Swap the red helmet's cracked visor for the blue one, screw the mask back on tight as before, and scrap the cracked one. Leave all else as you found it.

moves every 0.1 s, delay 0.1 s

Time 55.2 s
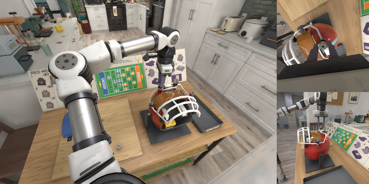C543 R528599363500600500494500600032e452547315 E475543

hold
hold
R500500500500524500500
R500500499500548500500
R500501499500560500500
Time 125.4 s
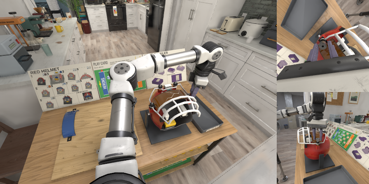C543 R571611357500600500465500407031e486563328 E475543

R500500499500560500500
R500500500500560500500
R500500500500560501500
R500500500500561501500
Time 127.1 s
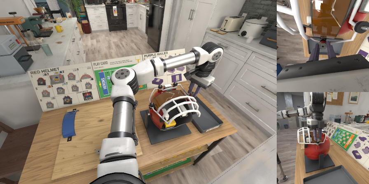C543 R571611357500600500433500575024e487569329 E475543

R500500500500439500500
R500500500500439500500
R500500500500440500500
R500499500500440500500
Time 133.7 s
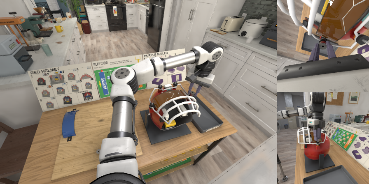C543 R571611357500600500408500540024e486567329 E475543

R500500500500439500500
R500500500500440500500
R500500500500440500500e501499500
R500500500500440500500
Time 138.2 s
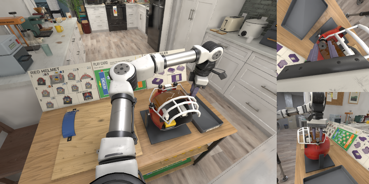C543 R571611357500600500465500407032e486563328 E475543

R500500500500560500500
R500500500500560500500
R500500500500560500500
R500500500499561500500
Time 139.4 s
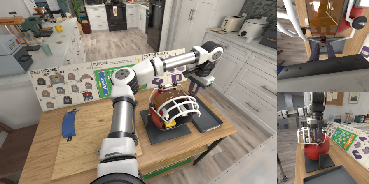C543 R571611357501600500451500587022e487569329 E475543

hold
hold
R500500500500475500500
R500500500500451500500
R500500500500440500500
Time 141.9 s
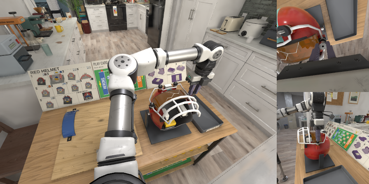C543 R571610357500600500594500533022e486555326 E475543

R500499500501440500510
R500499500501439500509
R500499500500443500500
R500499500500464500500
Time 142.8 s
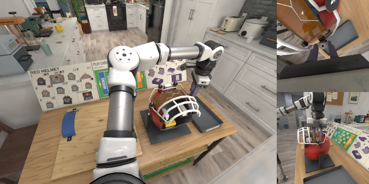C543 R571610357500600500515500599031e487548324 E475543

R500500500500524500500
R500500500500548500500
R500501500500559500500
R500501500500560500500
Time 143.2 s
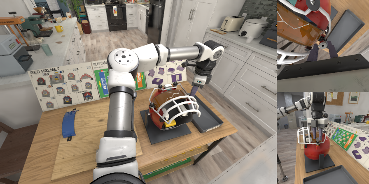C543 R571610357500600500555500583031e487550324 E475543

R500501500500560501500
R500500500500560500500
R500500500500560500500
R499500500500561500500
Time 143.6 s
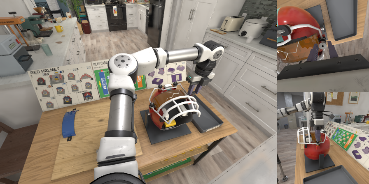C543 R571610357500600500599500513031e486554326 E475543

R500500500500561500500
R500501500500560500500
R500500500500560500500
R500500500500560500500
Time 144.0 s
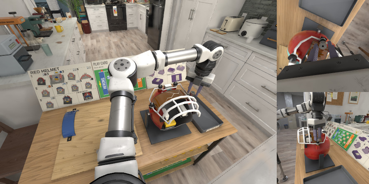C543 R571610357500600500566500425031e486559327 E475543

R500500500500560500500
R500501500500560500500
R500500500500561500500
R500500500500561500500e503510503
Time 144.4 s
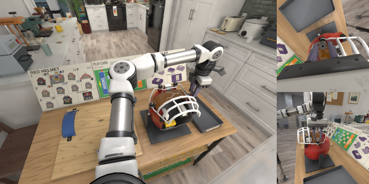C543 R571610357500600500497500400031e486561328 E475543

R500500500500560501500
R500501500500560501500
R500500500500560500500
R500500500500560500500
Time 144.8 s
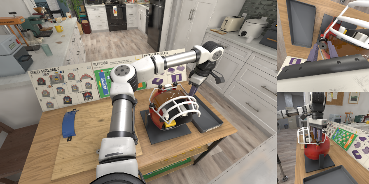C543 R571610357500600500422500438031e486565329 E475543

R500500500500560500500
R500500499499561500500
R500500499499561500500
R500500500500560500469
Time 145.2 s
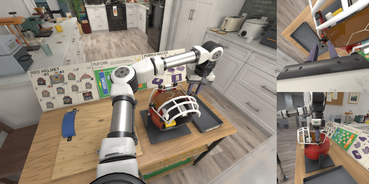C543 R571610356500600499405501530031e486567329 E475543

R500500501501560500500
R500500500500556500500
R500500500500537500500
hold
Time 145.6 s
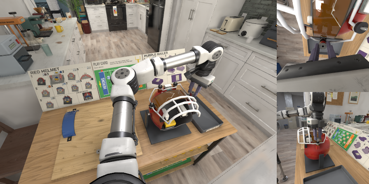C543 R571610357500600500446500584024e486568329 E475543

hold
hold
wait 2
R500500500500476500500e500501500
R500501500500452500500
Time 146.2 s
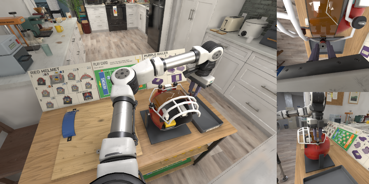C543 R571610357501600500449500586024e487569329 E475543

R500501500500441500500
R500501500500440500500
R500500500500440500500
R500500500500440500500
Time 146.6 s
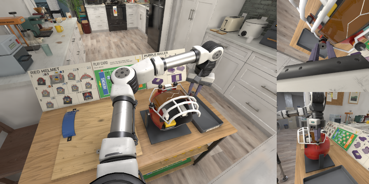C543 R571610357500600500405500530024e486567329 E475543

R500500500500439500500
R500500500500439500500e500499500
R500500500500440500500
R500500500500440500500
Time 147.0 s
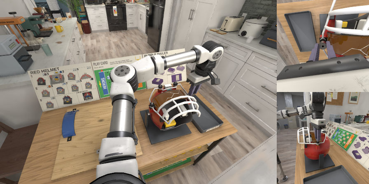C543 R571610357500600500415500447024e486565329 E475543

R500500500500439500500
R500500500500439500500
R500500500500440500500
R500500500500440500500
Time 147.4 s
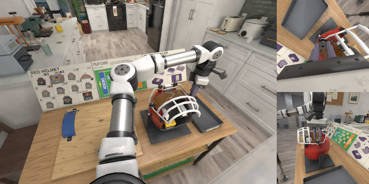C543 R571610357500600500486500401024e486563328 E475543

R500500500500440500500
R500500500500439500500
R500500500500439500500
R500500500500440500500
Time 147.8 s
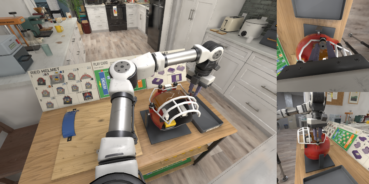C543 R571610357500600500566500425024e486560328 E475543

R500500500500440500500
R500500500500440500500
R500499500500440500500
R500499500500440500500
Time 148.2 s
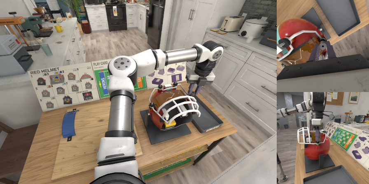C543 R571610357500600500600500501024e486556327 E475543

R500498500500439500500
R500497500500439500500
R500498500500440500500
R500499500500444500500e502491497
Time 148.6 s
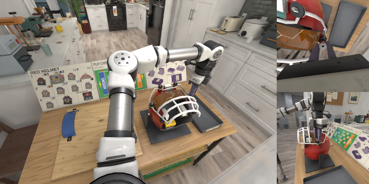C543 R571610357500600500564500577024e486551325 E475543

R500499500500464500500
R500499500500485500500
R500500500
hold
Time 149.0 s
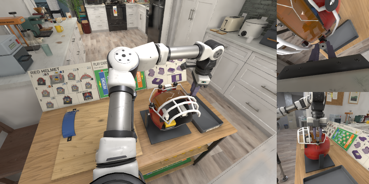C543 R571609357500600500514500599024e487548324 E475543

R500499500
R500490500
R500478499
R500461499
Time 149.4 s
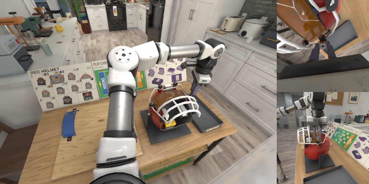C543 R571607357500600500515500599024e487548324 E475543

R497451499500501500500e501491496
R481456495500505500500e485495497
R462470491500509501500
R446485488500513501500
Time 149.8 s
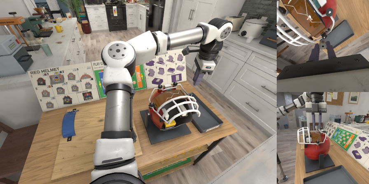C543 R566590355500600500519500598024e485544322 E475543

R440496486499515500500
R437502485499515500500
R436504485499515500500e440509481
R436504485499516501500e442512478
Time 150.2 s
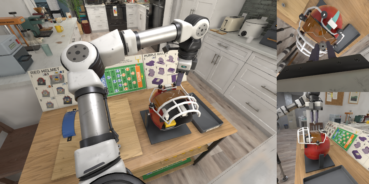C543 R542587350501600501539499592024e462542316 E475543

R436504485499516501500e444514474
R436505484500516501500e446515470
R436506483500516500500e448512463
R437510482499516500500e451513460
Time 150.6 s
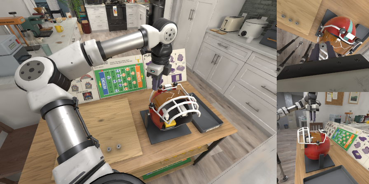C543 R515589343500600501558499581024e439547306 E475543

R439516480499516501500
R442522478499517501500
R445526477500517500500e461524453
R448531476500516500500e466512445
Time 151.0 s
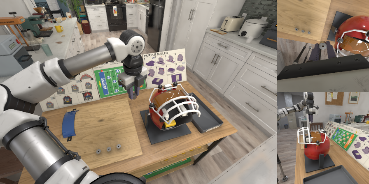C543 R491596335500600500576500565024e419555289 E475543

R451535474500516501500e471511444
R453537473499516501500
R454538473499516500500
R454539473499516500500
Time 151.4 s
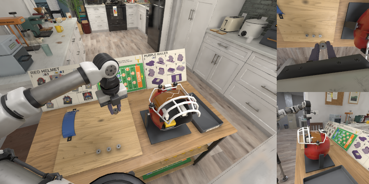C543 R471611324500600500589500546024e406562266 E475543

R455539473500516500500
R455539473500516501500
R455539473500516501500
R455540474500516500500
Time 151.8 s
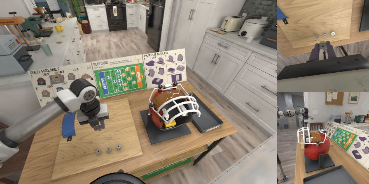C543 R452627313500600500597500524024e400576243 E475543

R457542475499516500500
R462547478499514501500
R470552482500511501500
R481556488500506500500e508527478
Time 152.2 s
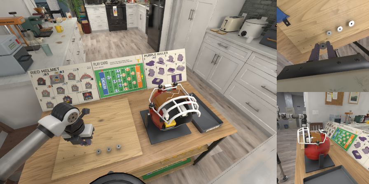C543 R435645304500600500600500503024e402587222 E475543

R491556494500503500500e507530490
R498546499
R500534500
R500522500
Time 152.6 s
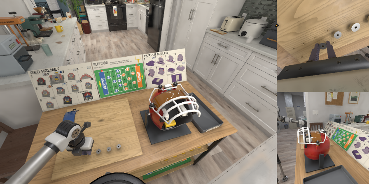C543 R432666302501600500600499499024e405598216 E475543

R500514499
R500507500
hold
hold
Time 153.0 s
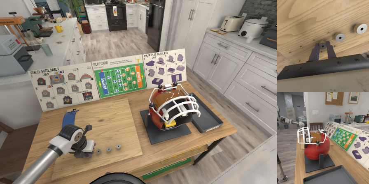C543 R432671302500600500600500499024e406601216 E475543

R500500500
hold
hold
hold
R500500500500500500512
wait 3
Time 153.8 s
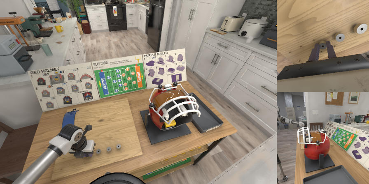C543 R432671302500600500600500499032e406601216 E475543

hold
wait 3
R500490500500502500500
R500477501500504500500
R502459501500506500500
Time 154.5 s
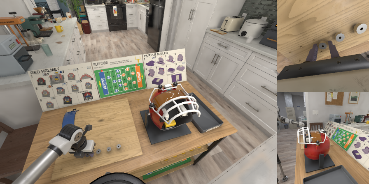C543 R432670302500600500600500498036e406600216 E475543

R505447503500509500497
R516442508500513500500e493473515
R527445514500516500500
R538451519500519500500
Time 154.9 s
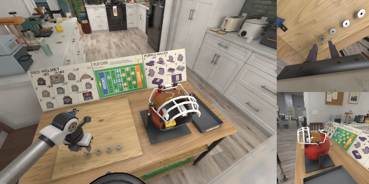C543 R435650303500600500599500486036e403589219 E475543

R546457523499520500500
R550461525499521499500
R551463525500521499500
R551463525500521499500
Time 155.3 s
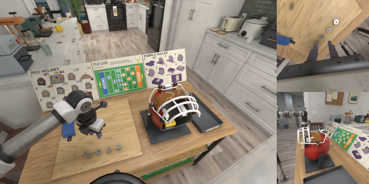C543 R452632311499600500591500459033e400579238 E475543

R551463524500520500500e510480564
R551465525500520500500
R552467525500521499500
R554470526500522499500
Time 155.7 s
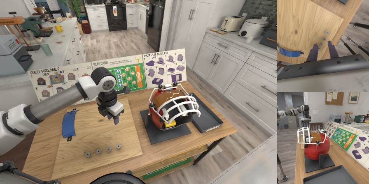C543 R473616321499600500575501434033e404570265 E475543

R556474526500522499500e533467555
R557481527500522500500e538467552
R558488527500522500500e541481552
R558498526500521499500
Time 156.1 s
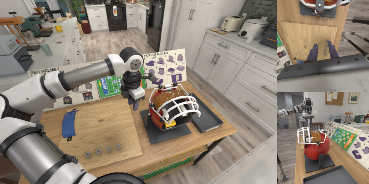C543 R495606332499600500551500414033e418558289 E475543

R552507524501519499500
R533518516501513500500
R513526506
R501527501
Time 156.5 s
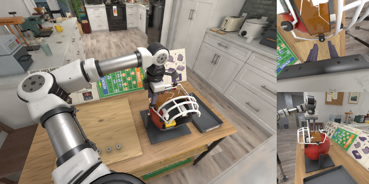C543 R516607341500600500526500404033e434558306 E475543

R499521500501500499467
R499512500
hold
hold
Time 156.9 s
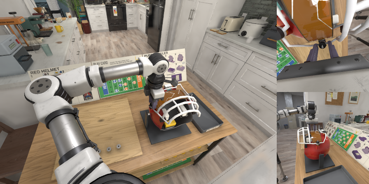C543 R516616341500600500525500403026e433562307 E475543

hold
hold
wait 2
R499491500
R499481501
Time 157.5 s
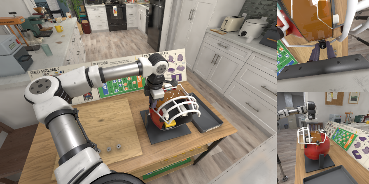C543 R516616341500600500526500403022e433562307 E475543

R497471499500499500500
R491469496500498500500
R473478488499494500500
R454492480499490500500
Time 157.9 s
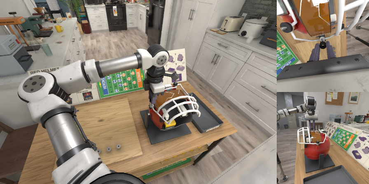C543 R514606341500600501527500404022e432558305 E475543

R444506477500487500500
R444517479500486500500
R449531484499487501500e466521456
R455542490499488501500e472527462
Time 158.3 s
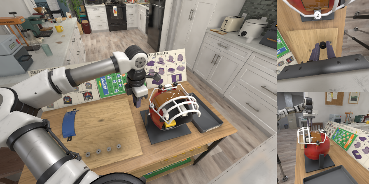C543 R491608332501600500545500411022e413562283 E475543

R461550496500488501500
R466555499500489500500
R471557500500490500500
R474558501500491501500
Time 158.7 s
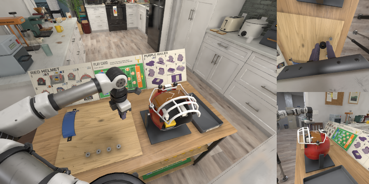C543 R476630330501600499559499419022e406574271 E475543

R478560501501492501500
R483561501501494500500
R490560500e499533493
R495556500500499500500e502531499
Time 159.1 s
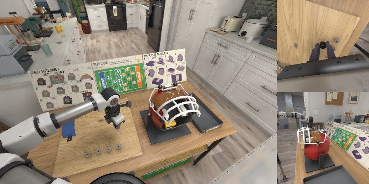C543 R468652330500600500567500425022e405583267 E475543

R499545500e503523502
R500532500e503517502
R500521500
R500514500
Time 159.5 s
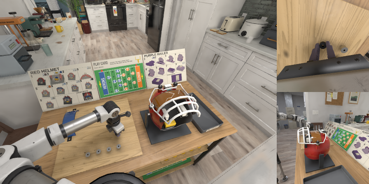C543 R467671330500600500567500426022e405593267 E475543

R500507500
hold
hold
R500500500
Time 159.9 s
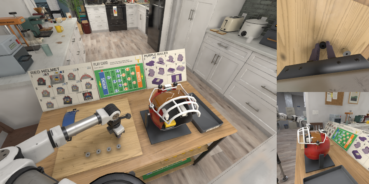C543 R467674331500600500567500426022e406595268 E475543

hold
hold
hold
R500500500500500500514
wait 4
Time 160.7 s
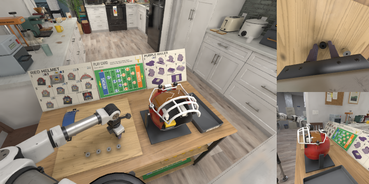C543 R467674331500600500567500426036e406595267 E475543

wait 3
R500490500500501500500
R500478500500502500500
R500462500500505500500
R502449501500507500497
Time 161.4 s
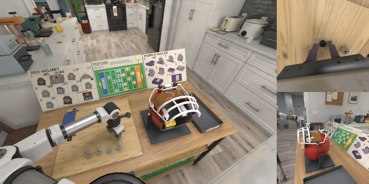C543 R467670331500600500566500425036e405593267 E475543

R507441503500510500500
R513440506500513500500
R518440510499516500500e507474519
R522441512499517500500
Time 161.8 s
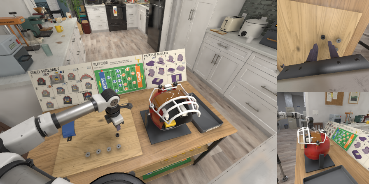C543 R470647332500600501555500417033e405580269 E475543

R526443513500519500500
R528444514500520500500
R530444515500520500500
R532446517499519499500
